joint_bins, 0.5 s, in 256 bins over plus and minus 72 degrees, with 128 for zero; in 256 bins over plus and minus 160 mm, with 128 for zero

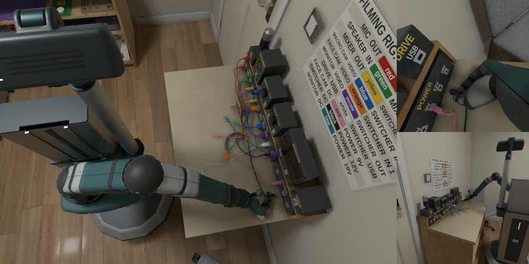R joints -76 45 96 -9 101, 207 694 30, -41 80 -45, 85 14 -52, 0, tips 17 37 123, 16 56 124, 7 45 62. Torso joints 506. Base. Camera 260 352 996, -37 10 -92, 17 98 4

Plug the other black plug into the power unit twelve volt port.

128 128 126 131 133 0 127 118 132 126 138 133 128 128 128 128 128 128 128
